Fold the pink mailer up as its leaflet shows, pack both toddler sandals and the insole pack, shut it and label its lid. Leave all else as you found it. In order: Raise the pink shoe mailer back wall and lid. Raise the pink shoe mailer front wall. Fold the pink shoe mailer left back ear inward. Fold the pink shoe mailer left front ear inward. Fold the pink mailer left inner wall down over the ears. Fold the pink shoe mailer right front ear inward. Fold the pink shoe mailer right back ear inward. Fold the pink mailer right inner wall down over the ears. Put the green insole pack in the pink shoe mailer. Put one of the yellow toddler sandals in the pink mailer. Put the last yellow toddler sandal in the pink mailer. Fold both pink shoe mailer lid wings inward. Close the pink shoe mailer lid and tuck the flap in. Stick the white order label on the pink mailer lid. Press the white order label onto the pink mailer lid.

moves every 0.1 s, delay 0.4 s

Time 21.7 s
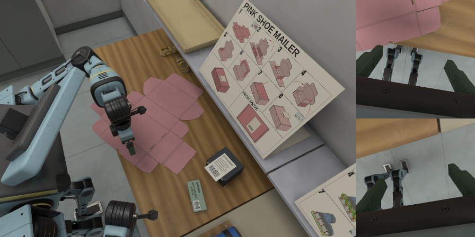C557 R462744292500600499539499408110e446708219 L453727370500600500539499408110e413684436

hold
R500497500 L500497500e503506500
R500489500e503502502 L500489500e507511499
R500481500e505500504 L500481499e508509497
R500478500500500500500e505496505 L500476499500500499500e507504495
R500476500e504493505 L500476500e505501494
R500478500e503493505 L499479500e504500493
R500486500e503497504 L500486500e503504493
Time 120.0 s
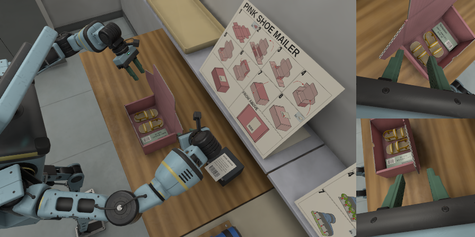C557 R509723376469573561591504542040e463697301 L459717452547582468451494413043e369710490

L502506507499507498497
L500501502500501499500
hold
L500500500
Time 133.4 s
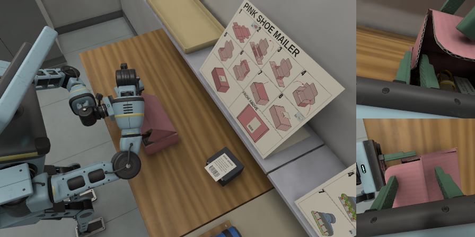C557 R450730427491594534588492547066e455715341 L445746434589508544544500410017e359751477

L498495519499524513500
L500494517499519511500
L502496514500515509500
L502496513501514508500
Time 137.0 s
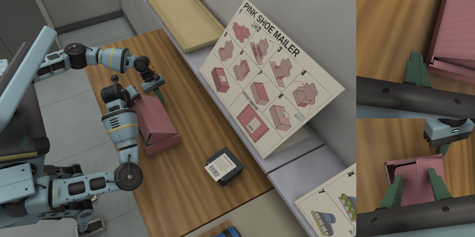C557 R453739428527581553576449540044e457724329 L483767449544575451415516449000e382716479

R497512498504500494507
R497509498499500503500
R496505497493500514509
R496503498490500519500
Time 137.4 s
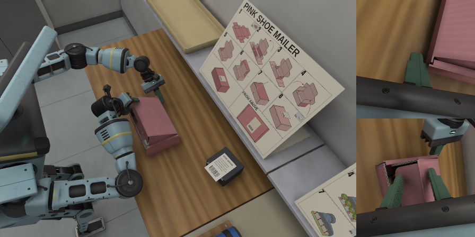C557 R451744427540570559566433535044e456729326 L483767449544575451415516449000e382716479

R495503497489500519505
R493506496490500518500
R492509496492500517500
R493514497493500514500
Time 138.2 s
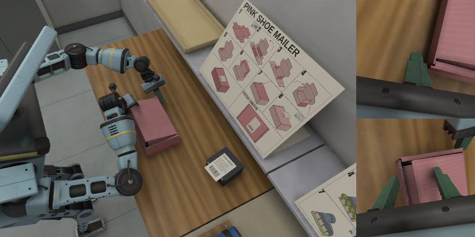C557 R447750424515587547582463543061e455729329 L482767448544575451415516449000e382716479

R499504500
hold
hold
R499487500 L500487505
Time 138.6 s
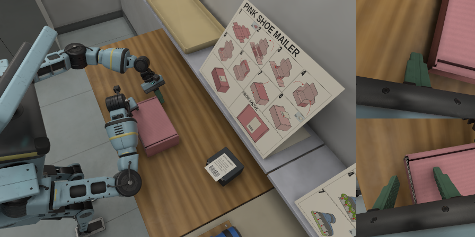C557 R445758423506591542586474545061e454733329 L483767448544575451415516449000e382716479

R499472500e506483505 L500473510e498484506
R500464500 L499466513e498480507
R504468496500499500497 L498468512e498483505
R524481480502498497500 L499469512e497483504
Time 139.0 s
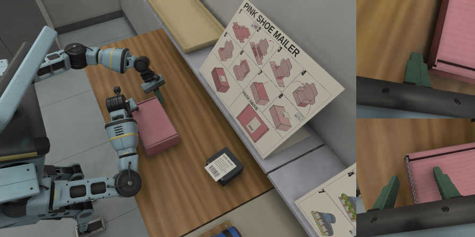C557 R445756423506591541586474545061e454732329 L483765449544575451415516449000e382715479

R546496462505496494493 L496469510500500501515e496483505
R555503452506495493500 L479474498504501508500
R555502450506496493496 L460477486508502514529
R553502450505496492500 L449480482510503517500
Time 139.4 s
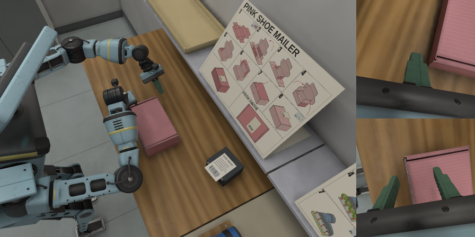C557 R447743422506590542585473546058e456725331 L482752454544575451415516449000e381709481

R553502451505496491496 L450482484510503517500e490472507
R554503451506497491500 L470489490507502511500e495480502
R555504450506498491496 L490497496502501505500
R555504450507498490500
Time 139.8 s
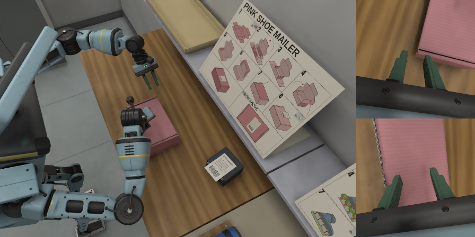C557 R470744401512586550579461548050e459727306 L470741452532584456413508452031e377700485

R553503451507498489496
R552503450506499489500
R552503449506499489496
R553503449506500488500
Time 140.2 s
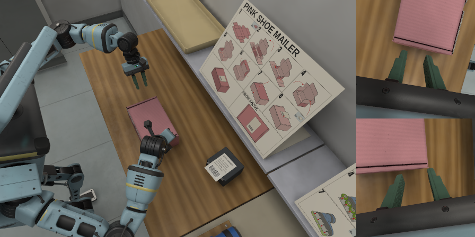C557 R497746377522577560569444547042e453727277 L459737448519591462411500454031e374692487

R551503450506501488496e491498484
R541503459504502490500
R529501470502502492500
R514501485501501496500
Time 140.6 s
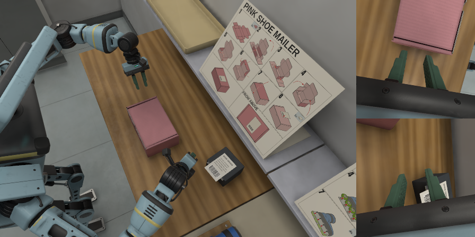C557 R517747357531568567559431542034e448726267 L459737448519591462411500454031e374692487

hold
R500500501
hold
hold
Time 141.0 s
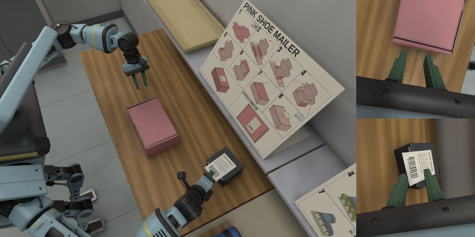C557 R533747340542559570550421537030e445726263 L459737448519591462411500454031e374692487

hold
hold
R500500501
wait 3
R499508502506500492500
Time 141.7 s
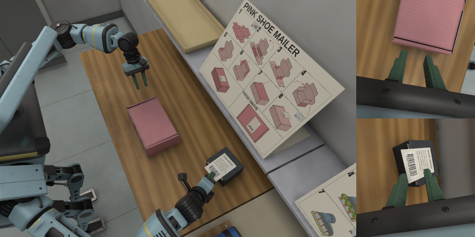C557 R533747341542559569550421537030e445726263 L459737448519591462411500454031e374692487

R498516503512501484500
R497519501514501481500
R498516501514501480500
R502517506513501481500
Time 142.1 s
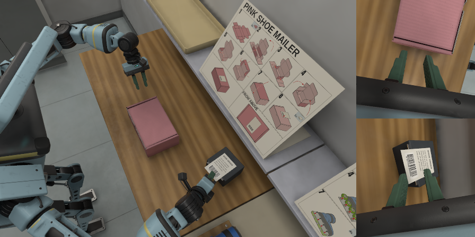C557 R534747341543557570548420536030e445726263 L459737448519591462411500454031e374692487

R507517510511501484500
R510511512507501490500
R510504513
R509499512
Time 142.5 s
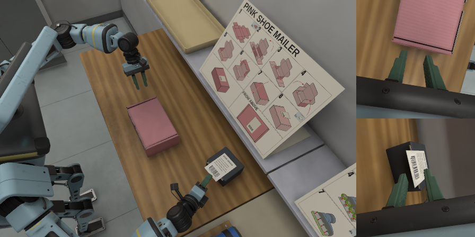C557 R533756343556523579520403515030e435744262 L459737448519591462411500454031e374692487

R506500509500500500470
R503500504
hold
hold
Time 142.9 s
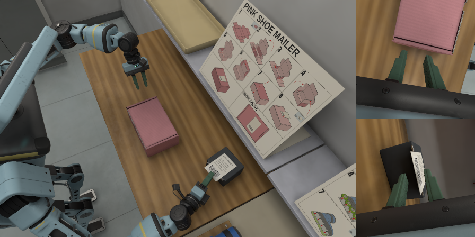C557 R537759349558513580511401508030e435752272 L459737448519591462411500454031e374692487

R499503500
R498495499e502491490
R497484497
R495475493
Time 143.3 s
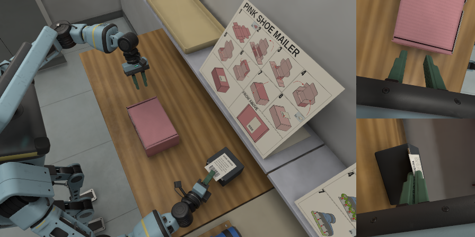C557 R538757350559512580510401508000e436752274 L459737448519591462411500454031e374692487

R493475491
R492477491
R493480491
R496488494
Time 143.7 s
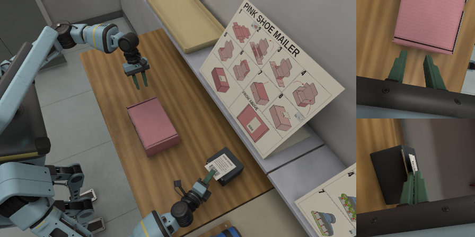C557 R537751348559513580511401508000e436748268 L459737448519591462411500454031e374692487

R499495498
hold
hold
R500500500
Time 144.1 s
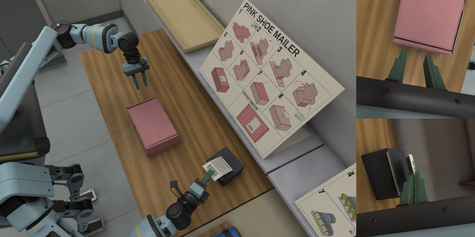C557 R534743345559513580511401508000e436742262 L459737448519591462411500454031e374692487

hold
R500500499
hold
hold
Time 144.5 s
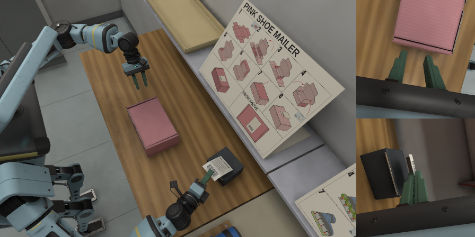C557 R534743345559513580511401508000e436742262 L459737448519591462411500454031e374692487

hold
R483495517499499500500
R467490534499497500500e503478485
R465490534500497499500e504478487
R471494526e501492495
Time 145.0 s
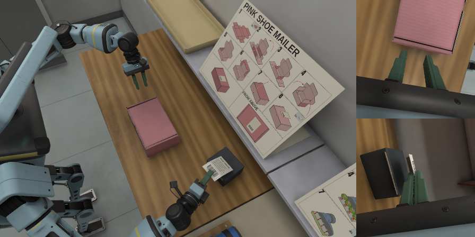C557 R534743344559513580511401508000e436742262 L459737448519591462411500454031e374692487

R475495523500498500500e496512505
R473496526e490533516
R468498531500500501500e486545525
R464499534500502500500
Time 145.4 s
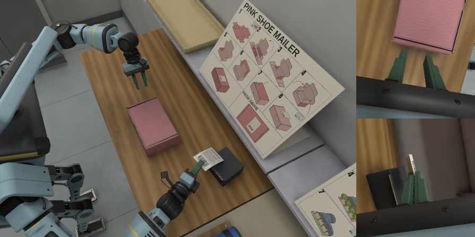C557 R524740355557514581510401509000e437735257 L459737448519591462411500454031e374692487

R461498536500504499500
R459498537500505499500
R459497537500505498500
R458497536500506498500
